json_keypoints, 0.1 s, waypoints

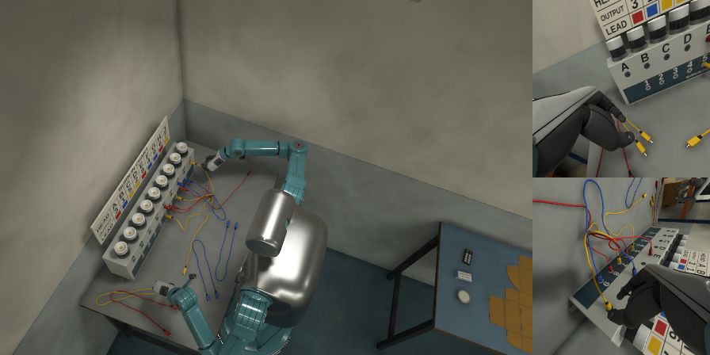R 504 -428 188, 70 -36 -62, 21 93 -30, 12, tips 15 28 124, 15 67 125, 7 43 73. L 416 186 136, 9 -31 -94, -99 -15 -5, 12, tips 15 -28 124, 15 -66 125, 6 -44 74. Base. Camera 76 561 1726, 6 -55 -83, -94 -31 14
{"right": {"points": [420.1, -385.5, 263.2, 500.5, -443.2, 193.3, 507.2, -413.1, 183.6], "thumb": [15.4, 27.6, 124.4], "index": [15.0, 66.6, 125.4], "middle": [6.6, 43.0, 72.9]}, "left": {"points": [404.7, 223.6, 249.0, 400.0, 183.5, 134.9, 431.7, 188.2, 136.4], "thumb": [15.0, -27.8, 124.1], "index": [15.2, -65.9, 125.3], "middle": [6.3, -43.6, 74.1]}, "base": [0.0, 0.0, 0.000]}

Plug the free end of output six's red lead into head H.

{"right": {"points": [404.1, -382.3, 259.2, 474.6, -450.2, 187.9, 486.2, -421.5, 179.3], "thumb": [15.8, 27.8, 123.8], "index": [15.4, 66.4, 124.7], "middle": [6.6, 43.2, 73.4]}, "left": {"points": [405.2, 224.3, 248.5, 400.6, 184.3, 134.3, 432.2, 189.0, 135.9], "thumb": [14.8, -27.7, 124.1], "index": [14.6, -66.0, 125.6], "middle": [6.2, -43.5, 74.1]}, "base": [0.1, -0.1, 0.000]}
